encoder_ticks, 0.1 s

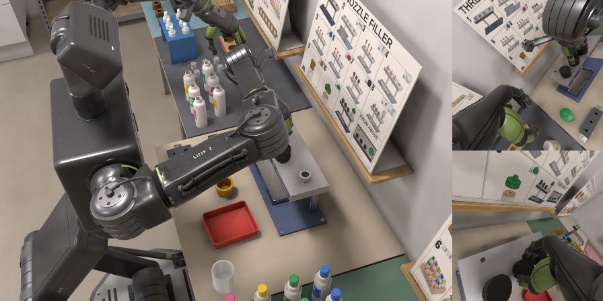R joints 102 -6 -99 83 -99 111 -40, 456 46 215, 0 0 -100, 56 -83 0, 31, tips 16 22 125, 24 67 125, 5 69 125, -10 42 57, -22 42 51. L joints 144 82 -120 125 95 -71 24, 393 303 315, -1 0 -100, -94 35 1, 46, tips 16 -16 124, 24 -77 126, 6 -77 125, -10 -40 66, -21 -39 60. Torso joints 388. Base. Camera 126 -814 1151, 15 66 -74, 96 -27 -5
3211,1982,923,2990,917,3311,1592,31,16,22,125,24,67,125,5,69,125,-10,42,57,-22,42,51,3683,2983,686,3473,3127,1235,2320,46,16,-16,124,24,-77,126,6,-77,125,-10,-40,66,-21,-39,60,388,0,0,2048

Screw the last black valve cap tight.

3224,1908,874,2817,1075,3362,1783,17,18,58,111,21,49,119,5,52,119,-10,42,56,-21,41,52,3684,2985,687,3475,3127,1233,2320,46,16,-16,124,24,-77,126,6,-77,125,-10,-40,66,-22,-39,60,388,0,0,2048
